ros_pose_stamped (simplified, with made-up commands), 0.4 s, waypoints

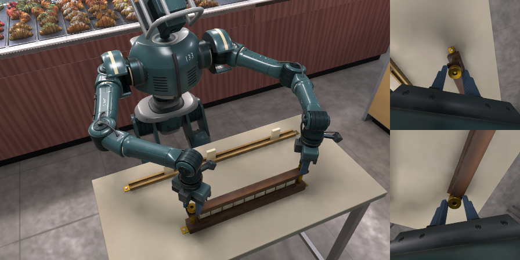R 581 -120 970, 0 0 -100, 82 57 0, 36. L 579 299 971, 0 0 -100, 83 -55 0, 36. Base. Camera 1137 -306 1834, -69 26 -67, 37 93 -3
right_pose: {position: {x: 0.5811, y: -0.1199, z: 0.9705}, orientation: {x: 0.462, y: 0.887, z: -0.001, w: 0.002}}
right_gripper: {position: 0.0358}
left_pose: {position: {x: 0.5787, y: 0.2987, z: 0.9709}, orientation: {x: 0.881, y: 0.474, z: 0.000, w: 0.002}}
left_gripper: {position: 0.0360}
base: {forward: 0.0000, left: 0.0000, turn_left: 0.000}

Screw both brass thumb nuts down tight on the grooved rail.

right_pose: {position: {x: 0.5813, y: -0.1204, z: 0.9698}, orientation: {x: 0.061, y: 0.998, z: -0.002, w: 0.000}}
left_pose: {position: {x: 0.5783, y: 0.2987, z: 0.9706}, orientation: {x: 0.609, y: 0.793, z: 0.002, w: 0.002}}
base: {forward: 0.0001, left: -0.0002, turn_left: 0.000}
